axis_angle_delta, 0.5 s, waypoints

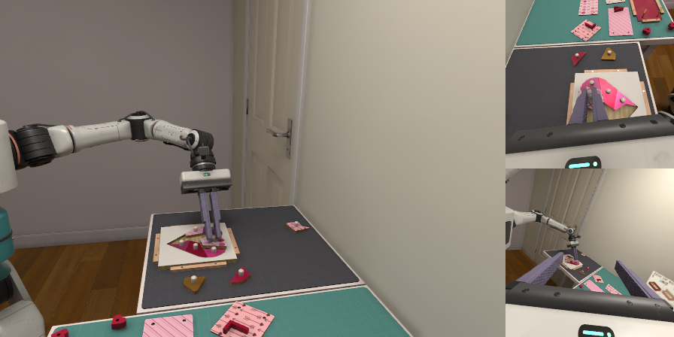R 403 -157 319, 30 95 -7, 92 -27 27, 128. L 536 384 42, 46 -39 -79, -64 -77 1, 11. Base. Camera 974 -218 435, -46 84 -28, 87 49 3

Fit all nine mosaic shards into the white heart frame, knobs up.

right position: 0.0 0.0 0.0
left position: 0.0 0.0 -1.0; rotation: 0.45 0.71 0.55 0.1; gripper: 2.3
